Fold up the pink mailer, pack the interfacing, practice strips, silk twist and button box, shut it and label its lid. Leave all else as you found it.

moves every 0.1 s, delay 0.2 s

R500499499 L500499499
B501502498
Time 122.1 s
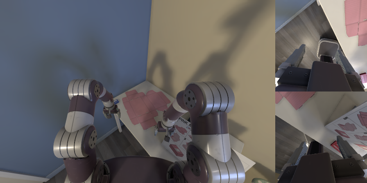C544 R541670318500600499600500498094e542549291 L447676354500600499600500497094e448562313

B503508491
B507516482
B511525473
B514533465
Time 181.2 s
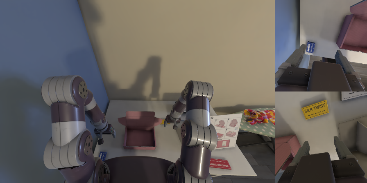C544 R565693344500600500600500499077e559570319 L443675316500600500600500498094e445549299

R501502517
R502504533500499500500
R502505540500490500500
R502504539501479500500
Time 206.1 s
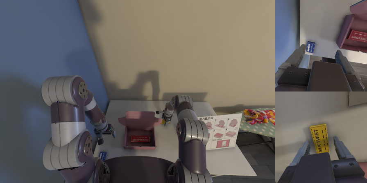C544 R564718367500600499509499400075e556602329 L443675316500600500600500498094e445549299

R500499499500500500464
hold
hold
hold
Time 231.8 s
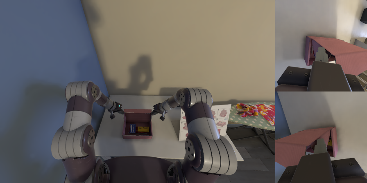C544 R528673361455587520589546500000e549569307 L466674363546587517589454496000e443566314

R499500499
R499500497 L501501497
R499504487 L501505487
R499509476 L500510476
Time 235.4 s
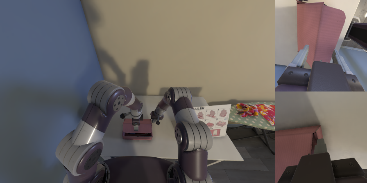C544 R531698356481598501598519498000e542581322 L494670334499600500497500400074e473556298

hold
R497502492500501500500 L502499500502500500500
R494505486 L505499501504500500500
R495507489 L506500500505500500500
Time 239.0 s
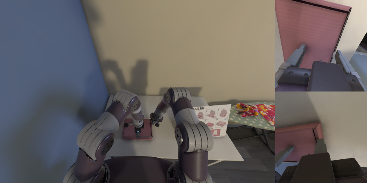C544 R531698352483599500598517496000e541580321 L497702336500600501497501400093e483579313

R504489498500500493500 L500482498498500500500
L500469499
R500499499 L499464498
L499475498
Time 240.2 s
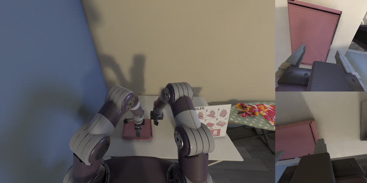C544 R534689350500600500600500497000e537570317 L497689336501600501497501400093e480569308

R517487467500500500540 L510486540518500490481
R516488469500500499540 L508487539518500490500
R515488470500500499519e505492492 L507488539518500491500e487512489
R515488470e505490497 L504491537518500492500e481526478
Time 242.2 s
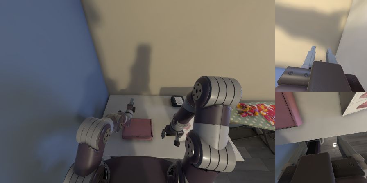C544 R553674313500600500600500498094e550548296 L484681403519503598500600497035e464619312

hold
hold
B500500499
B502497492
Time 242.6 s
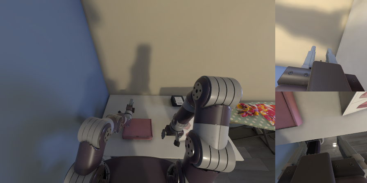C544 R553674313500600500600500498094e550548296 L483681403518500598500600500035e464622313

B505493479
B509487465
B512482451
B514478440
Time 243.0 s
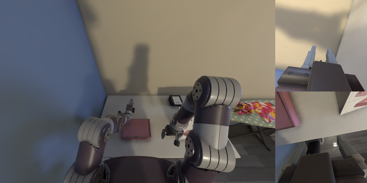C544 R553673314500600500600500498094e550549297 L484681403518500598500600500035e463622312

B516475431
B517474426
B517473425
B516473427
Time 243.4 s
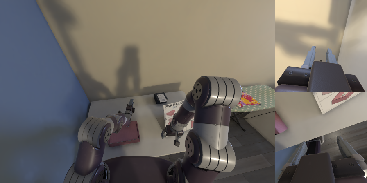C544 R553674313500600500600500498094e547549296 L483682403518500598500600500035e461622310

B515475433
B514479441
B512483452
B508488466
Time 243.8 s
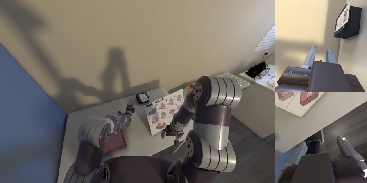C544 R552674313500600500600500498094e547548296 L483682403518500598500600500035e461622310

B504494482
hold
hold
hold
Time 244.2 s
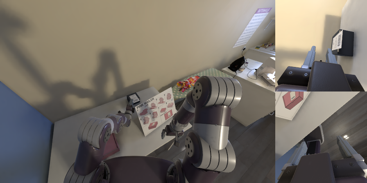C544 R552674313499600500600501498094e548548296 L482682403518500598500600500035e463622312

hold
hold
hold
hold
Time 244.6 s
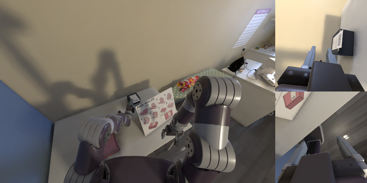C544 R553674313500600500600500498094e550549296 L483682403518500598500600500035e464622312

hold
L503513500
L507527502
L509535504500499500500
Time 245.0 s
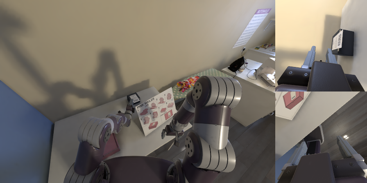C544 R553674313500600500600500498094e550549296 L483682403518500598500600500035e464622313

L510536506
L511529509
L510519510
L506509506
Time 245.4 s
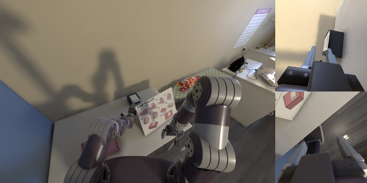C544 R553674313500600500600500498094e550548296 L487697406517500599500600500035e466636314

hold
L500499500
hold
L499499501
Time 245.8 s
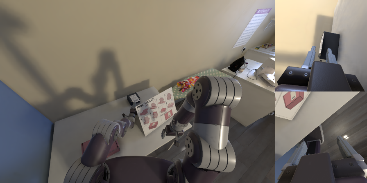C544 R553674313500600500600500498094e550548296 L489700408517500599500600500035e468643315

L500500507500499499500
L502500514
Re500500501 L502500517500499500500e503507510
L502499516
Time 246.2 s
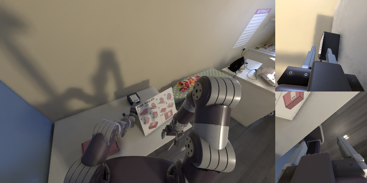C544 R553674313500600500600500498094e550548296 L490700411516500599501600500035e468643315

L501499511
L501498507
hold
hold
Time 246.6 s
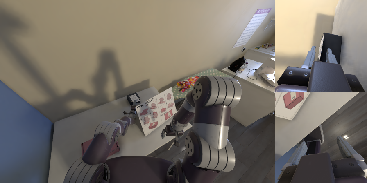C544 R553674313500600500600500498094e550548296 L491701417516500599500600500035e469646318

hold
L499499500500500500465
hold
L500499499
hold
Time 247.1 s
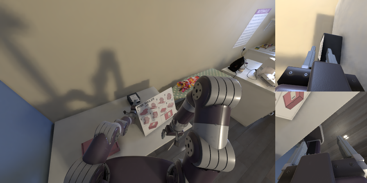C544 R553674313500600500600500498094e550548296 L491701418516500599500600500027e469647319

L500498499
L499493500
L498487501
L497480504
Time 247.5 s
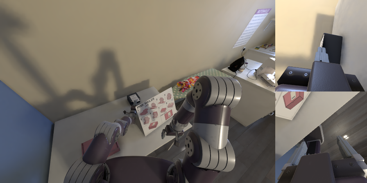C544 R553674313500600500600500498094e550548296 L491701418516500599500600500000e469647319

L495476508
L494473510
L494472509
L495472507
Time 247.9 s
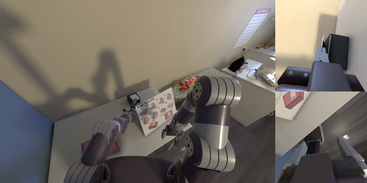C544 R553674313500600500600500498094e550548296 L490694419516500599500600500000e468640320

L496474505
L498483503
L499493501
hold
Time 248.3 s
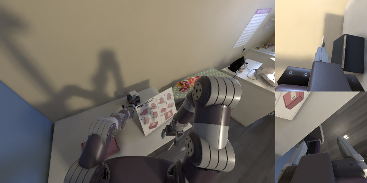C544 R553674313500600500600500498094e550548296 L488683423516500599500600500000e467630322

hold
hold
B495501508
B485504521
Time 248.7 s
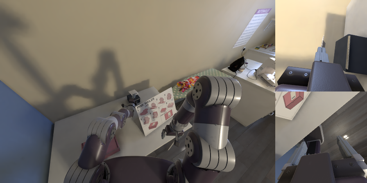C544 R553674313500600500600500498094e550548296 L488681423516500599500600500000e467629322

B474506535
B465508549
B457509560
B450510568
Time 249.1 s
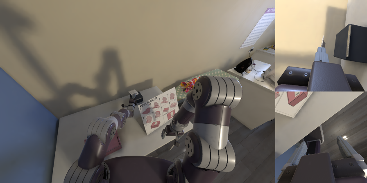C544 R552674312500600499600500498094e549548294 L487682422516501599500600499000e466629320

L500499499 B447510573
B446510576
B448510573
B451510568
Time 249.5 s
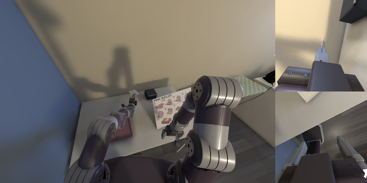C544 R553674313500600500600500498094e550548295 L488681423516500599500600500000e467629321

B457509559
B465507549
B475505535
B486503520
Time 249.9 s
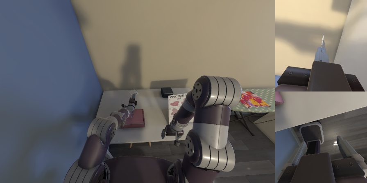C544 R553673314500600500600500498094e550549297 L488681424516500599500600500000e467629323

hold
hold
hold
hold
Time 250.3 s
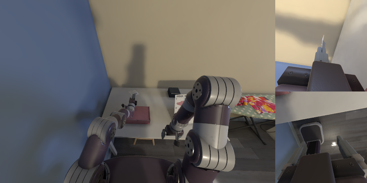C544 R553673314500600500600500498094e550549298 L488681424516500599500600500000e467629323

hold
hold
hold
hold
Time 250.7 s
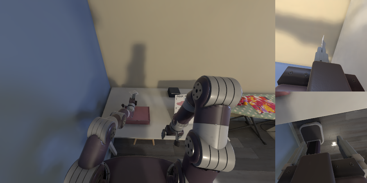C544 R553674313500600500600500498094e550548296 L488681423516500599500600500000e467629322

hold
hold
R495500517501500500460 L503499481499506500500
R490502537503500500460 L506499462498512500500
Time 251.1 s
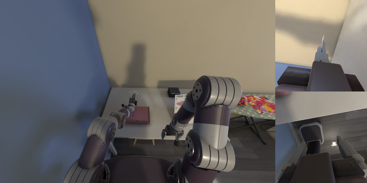C544 R553674313500600500600500498094e550548296 L488681423516500599500600500000e467629322

R486503551503500500460 L507500448498514499500
R485503557504500500460 L508501442498514499500
R485503560504500500460 L509501439498515499500
R485503561504501500477 L509502439498515499500
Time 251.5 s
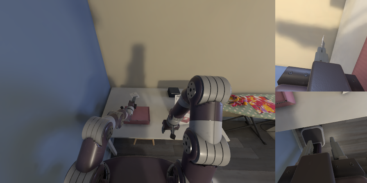C544 R550675327500600502600500498052e547551302 L490681410528503596500600497000e464622318

R484504560504501501500 L508505441498515499500
R484504560505500501500e496513515 L508507444498516499500e491494494
R484504561505500500500e491527523 L508510453498516499500e490499500
R484503561504500500500 L508512464498515499500
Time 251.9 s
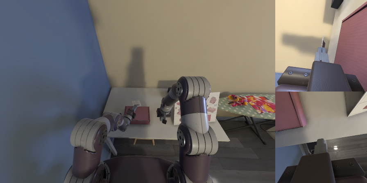C544 R544676352500600506600500497000e543559312 L493683385547506588500600493000e461614311

R478504558504500500500 L505509480
R470504552505500500500 L503503492500504500500
R458504539505500500500 L501499498
R448503526505500501500
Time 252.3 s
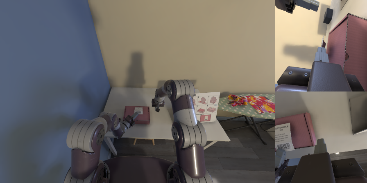C544 R537678377501599511600500497000e539571322 L496686370562509578500599489000e458614310

R443503516505500501500
R444503511504500500500
R453502508504500500500
R464502506504500501500
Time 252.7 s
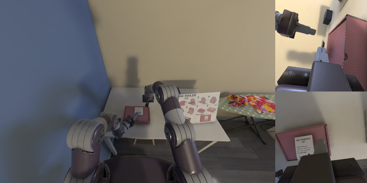C544 R517680390501599516600500497000e528581326 L496686369563509577499599489000e458614310

R480501503
R493499501
hold
hold
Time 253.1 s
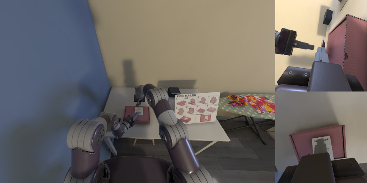C544 R502681393501598520600500497000e520586326 L496686369563509577500599489000e458614310

R502515499 L501507498500499500500
R502530500 L502515497500498500500
R502534501 L501517496
R501529500501500500500 L501514496
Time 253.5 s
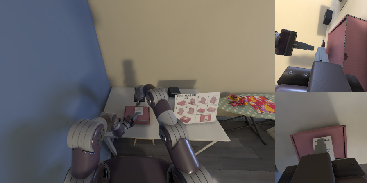C544 R502683394501598521600500497000e520587327 L496687369562509578500599489000e458615311

R500522499 L500511495
R500516498 L500509496
R500511499 L500505497
R501509499 L501501499500500500516
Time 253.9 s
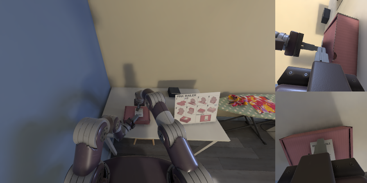C544 R502696394501598521600500497000e519596329 L497694368561508578500599489000e459621311

R501505499 L501496499
L500494497500500500500
L500495493
L500497488
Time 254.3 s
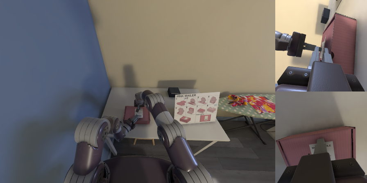C544 R503698395501598522600500497000e519599330 L497695368561508579500599490016e459622312

L498497481e501497500
R501504498e500503501 L492496478e497495502
R501496497 L480493483499500501500
R501488493 L467489489497500503500
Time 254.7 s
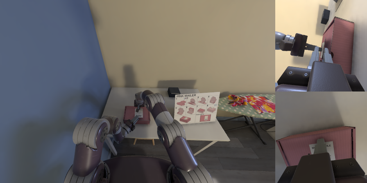C544 R502699395500598521600500497000e519599331 L496694363561508579500599490016e459621311

R500486481 L454486495492500506500
R499492470 L446487496487500510500
R499503476e498488493 L443490498484500512500e453452499
R500512488 L443493501483500513500
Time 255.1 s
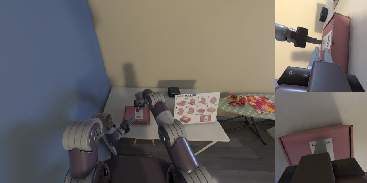C544 R502696390500598521600500497000e518593327 L483690357560516578495599483016e448612309

R501514497 L449496503483500513500
R501511499 L457497502484500513500
L474498501490500509500
R502504498
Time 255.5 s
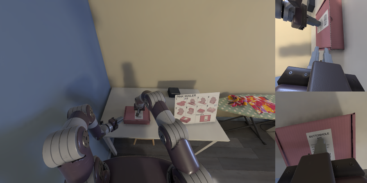C544 R502700385501598521600500497000e518593327 L461688358555543571479590462016e432594308

R502496496 L498500501
R501487492 L500499500
R500485481
R500492470
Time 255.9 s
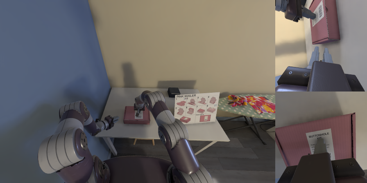C544 R503699384501598521600500497000e518592327 L454688358552553567472584454016e429589307

R501504476
R501513488
R501515497 L501500500499500500500
R500510500
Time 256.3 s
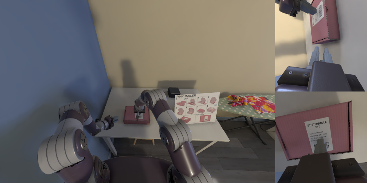C544 R502697376500598522600500497000e517585324 L454687358552553567472584454016e429588307

R501505498
R501504498
R501496498 L500499500
R503485498499500500540
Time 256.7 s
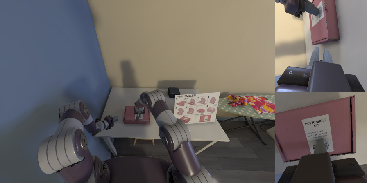C544 R502700376500598522600500497000e516588324 L454687359552554566472584453016e429588307

R510471499500500500540
R521463497500500500540 L501498498501500500540
R536464496500500500540 L501499498501500500540
R548470496500500500540 L501499499500500500540
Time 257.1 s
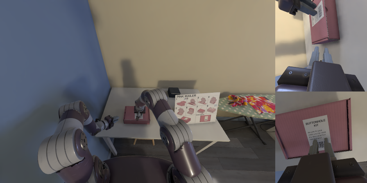C544 R504694375501598521600500497037e518583322 L454687358552554566472584453016e430588306

R557479495500500500519 L501499500500500501539
R559486494
R555490494 L501499499500500500500
R545493495
